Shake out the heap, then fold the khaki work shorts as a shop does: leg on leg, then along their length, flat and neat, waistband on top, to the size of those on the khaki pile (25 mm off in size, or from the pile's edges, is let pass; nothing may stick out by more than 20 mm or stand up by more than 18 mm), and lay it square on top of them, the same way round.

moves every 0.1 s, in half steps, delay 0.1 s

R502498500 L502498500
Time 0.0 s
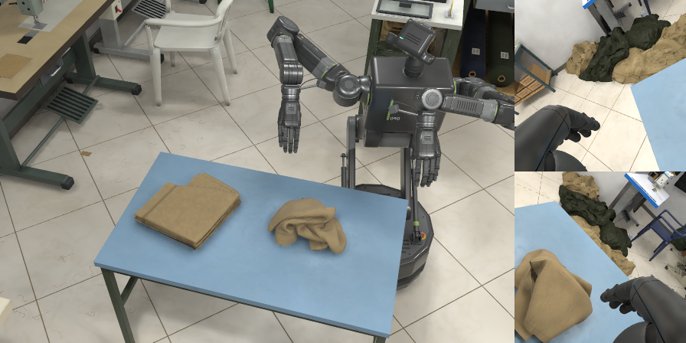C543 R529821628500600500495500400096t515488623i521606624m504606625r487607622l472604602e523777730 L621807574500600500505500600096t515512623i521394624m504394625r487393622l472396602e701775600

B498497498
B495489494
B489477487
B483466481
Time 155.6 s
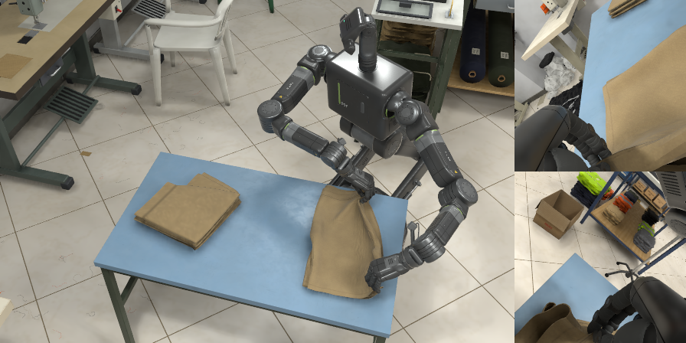C543 R590871608505600499598495480000t514552619i522557625m505559626r487551622l472553609e511826667 L590869514491600499600509503000t514455622i521442626m505442626r487449622l472447610e660837574

hold
Lt507465478r500501500
hold
Li497526487
hold
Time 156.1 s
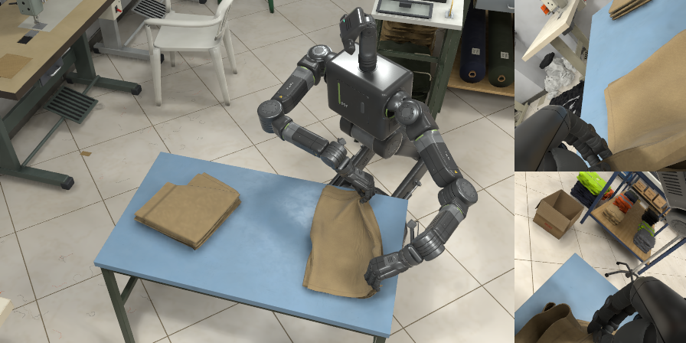C543 R590871608505600499598495480000t514552619i522557625m505559626r487551622l472553609e511826667 L589868514491600500600509503000t514455622i522442626m504442626r487450622l472448610e660836574

hold
hold
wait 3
R497490504 L493484505
R493480505 L487470506
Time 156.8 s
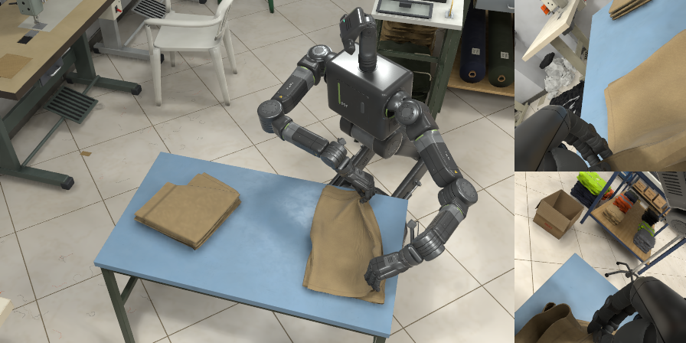C543 R590871608505600499598495480000t514552619i522557625m505559626r487551622l472553609e511826667 L590868514491600500600509503000t515455622i523442626m504442626r487450622l472448610e660836574

R489474506 L480458508
R488472508 L478454510
R486468508e489478502 L473450511
R484466507e487466504 L471448511
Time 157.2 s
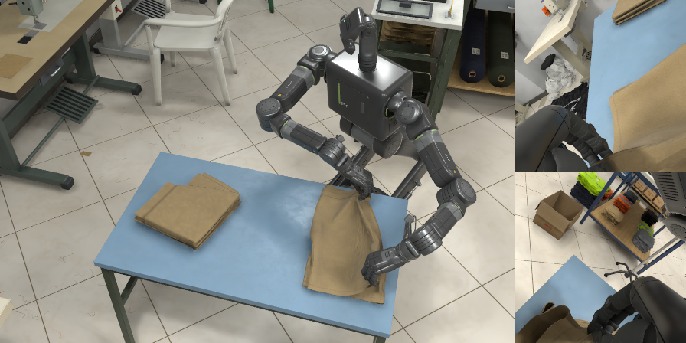C543 R588867608504600499598495480000t514552619i522557625m505559626r487551622l472553609e509824667 L586861515491600500600509503000t515455622i523442626m504442626r487450622l472448610e658835573

R480466506e485456505 L469446512
R478466508e484464507 L465444514
R476464510e484476509 L461444515
R473464511 L456444516
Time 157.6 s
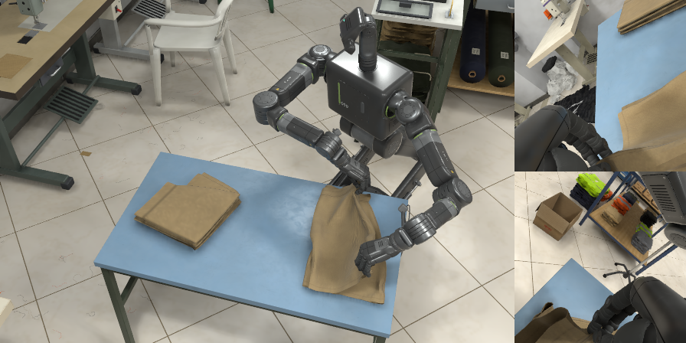C543 R585860609504600499598495480000t514552619i522557625m505559626r487551622l472553609e506817669 L580851517491600500600509503000t515455622i523442626m504442626r487450622l472448610e653832570

R471464511 L454444518
R469468512e485500513 L452448517
R467472512e485500515 L448450519500502500500
R467474512 L446454518
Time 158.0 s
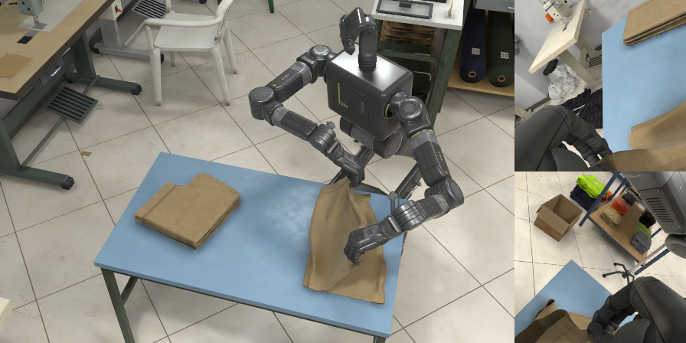C543 R579854611505600499598495480000t514552619i522557625m505559626r487551622l472553609e502815672 L571841520491600499600509503000t515455622i523442626m504442626r487450622l472448610e645830568

R463474513 L441456519500504498500
R463476515500502502500 L441460519501506496500
R459476515 L439460523499508496500
R459476515502502502500 L439462523499506496500
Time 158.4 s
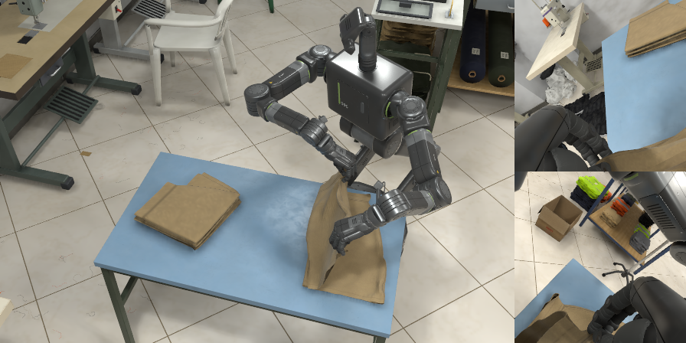C543 R572849613504600499598496480000t514552619i522557625m505559626r487551622l472553609e498814676 L559833523493600500600507500000t515455622i523442626m504442626r487450622l472448610e634826566

R459480515502502502500 L437464523498506498500
R459482515502502502500 L437468521498506498500
R459482515500502502500 L437470521498506498500
R457484514500502502500 L439474521501504496500
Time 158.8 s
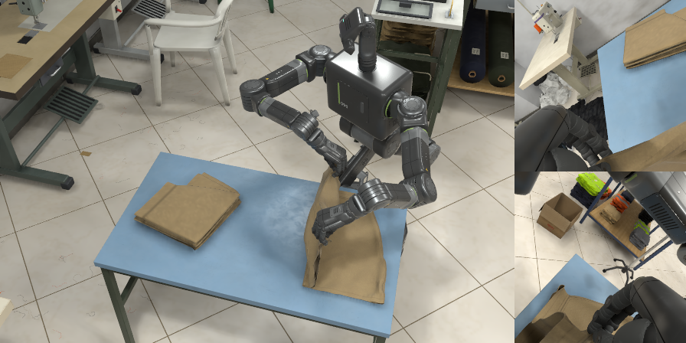C543 R563845616503600499598497478000t514552619i522557625m505559626r487551622l472553609e494812680 L547827527495600500600505495000t515455622i523442626m504442626r487450622l472448610e621820566

R459488515500502502500e483488523 L443476522501504496500
R461490513502502502500 L445480520498504498500
R465490514502502502500 L450482517498504500500
R467492512 L452486515498504498500
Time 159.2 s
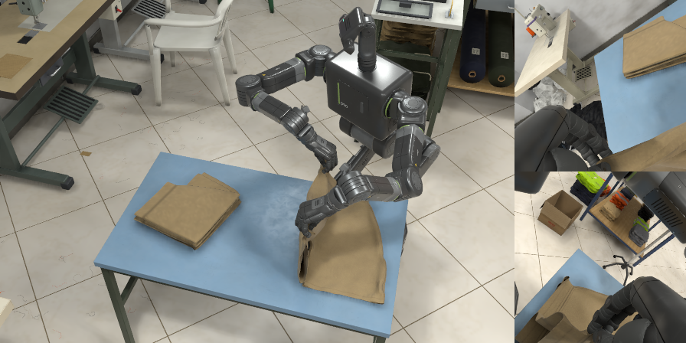C543 R555843618502600499597498477000t514552619i522557625m505559626r487551622l472553609e491810685 L535822530498600500600502492000t515455622i523442626m504442626r487450622l472448610e610814567

R470494511500502502500 L456488516500504498500
R474494509 L463490515500504498500
R484496507 L478492510
R495496505
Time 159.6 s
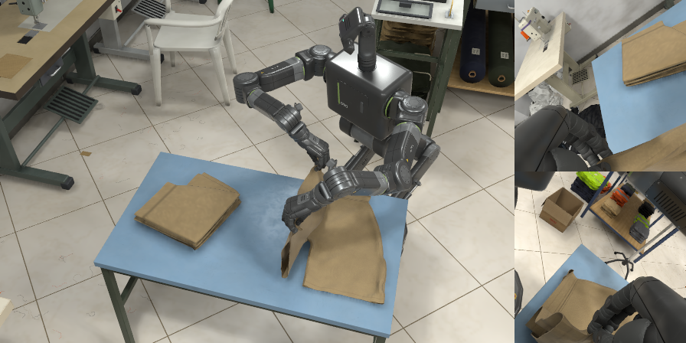C543 R548842620500600500597500476000t514552619i522557625m505559626r487551622l472553609e488810689 L526821533500600501599500489000t515455622i523442626m504442626r487450622l472448610e602810570

hold
hold
hold
hold
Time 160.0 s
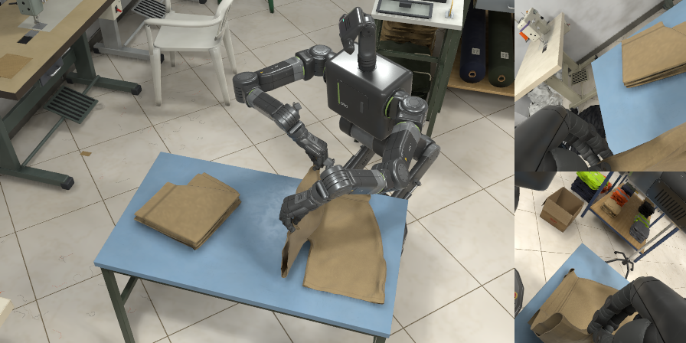C543 R548842620500600500597500476000t514552619i522557625m505559626r487551622l472553609e488810689 L525820533500600500599500489000t515455622i523442626m504442626r487450622l472448610e601809570

hold
hold
hold
hold
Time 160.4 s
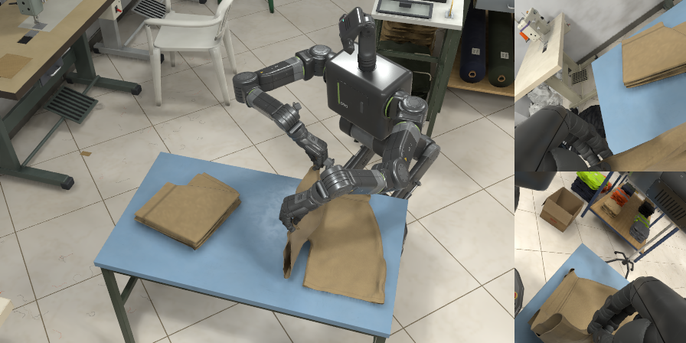C543 R548842620500600500597500476000t514552619i522557625m505559626r487551622l472553609e488810689 L525820533500600500599500489000t515455622i523442626m504442626r487450622l472448610e601809570

hold
hold
hold
hold
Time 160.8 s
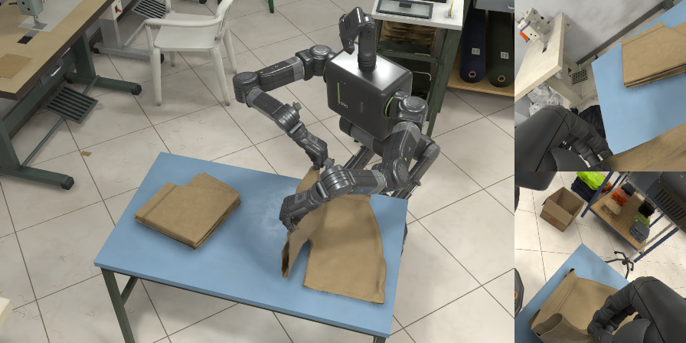C543 R548842620500600500597500476000t514552619i522557625m505559626r487551622l472553609e488810689 L525820533500600500599500489000t515455622i523442626m504442626r487450622l472448610e601809570

hold
hold
hold
hold
